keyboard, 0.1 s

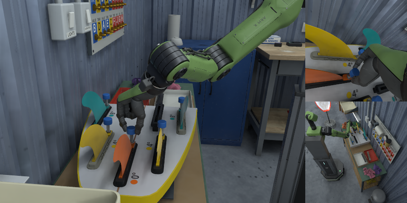R -52 327 641, 0 100 0, -78 0 63, 10, tips 11 30 125, 19 64 126, 7 45 70, -10 42 62. Base. Camera 485, 0 36 93, 100 -1 0

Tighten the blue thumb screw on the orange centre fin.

> x10 index -1 -1 0
